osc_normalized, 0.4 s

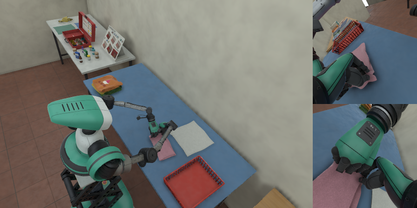R 604 12 45, -1 -3 -100, 13 99 -3, 3, tips 19 35 125, 22 53 126, 9 52 126, -13 47 122, -28 49 109. L 515 27 44, -1 -5 -100, 14 99 -5, 3, tips 13 -32 125, 22 -50 126, 4 -49 126, -12 -46 121, -28 -49 109. Base. Camera -104 -753 1395, 45 56 -70, 82 -57 7

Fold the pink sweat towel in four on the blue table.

[-0.006, 0.013, -0.001, 0.000, 0.000, 0.000, 1.00, 0.000, 0.000, 0.000, 0.000, 0.000, 0.000, 0.000, 0.000, 0.000, 0.000, 0.000, 0.000, 0.000, 0.000, 0.000, -0.002, 0.015, 0.001, 0.000, 0.000, 0.000, 1.00, 0.000, 0.000, 0.000, 0.000, 0.000, 0.000, 0.000, 0.000, 0.000, 0.000, 0.000, 0.000, 0.000, 0.000, 0.000, 0.000, 0.000, 0.000]
